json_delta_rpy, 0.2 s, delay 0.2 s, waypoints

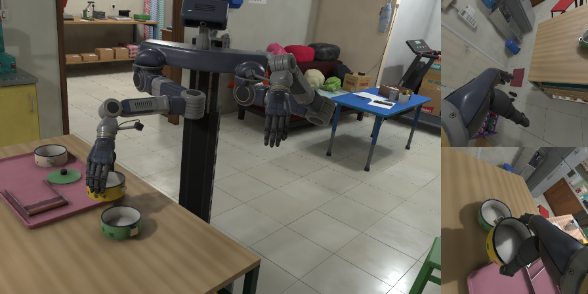R 565 -196 114, -1 0 -100, 99 13 -1, 96, tips 16 -13 121, 21 118 116, 4 117 119, -13 114 118, -27 109 99. L 478 304 314, 0 0 -100, -100 0 0, 96, tips 15 12 123, 21 -106 124, 4 -106 125, -13 -107 122, -28 -104 102. Base. Camera 1684 264 748, -92 -8 -38, -13 99 9

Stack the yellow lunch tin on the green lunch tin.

{"right": {"position": {"x": 35.7, "y": 36.8, "z": 5.3}, "rotation": {"roll": -0.2, "pitch": -0.2, "yaw": -9.3}, "thumb": {"thumb_x": 0.6, "thumb_y": 29.9, "thumb_z": 4.0}, "index": {"index_x": -0.9, "index_y": -15.5, "index_z": 5.6}, "middle": {"middle_x": 0.1, "middle_y": -11.3, "middle_z": 2.5}, "ring": {"ring_x": 0.3, "ring_y": -3.2, "ring_z": 1.1}, "little": {"little_x": -0.6, "little_y": 2.3, "little_z": -1.9}}, "left": {"position": {"x": 0.1, "y": -0.4, "z": 0.1}, "rotation": {"roll": 0.0, "pitch": -0.1, "yaw": 0.0}}}
